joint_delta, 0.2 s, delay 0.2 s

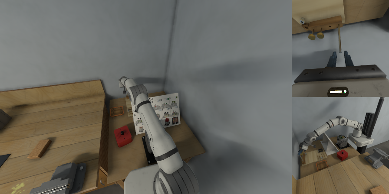R joints -13 64 48 -26 27 -144, 929 155 187, 69 -5 -72, 6 100 0, 24. Torso joints 523. Base. Camera 8 132 785, 75 -16 -64, -21 -98 0

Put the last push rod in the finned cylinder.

R500512502488488514500 B500500500
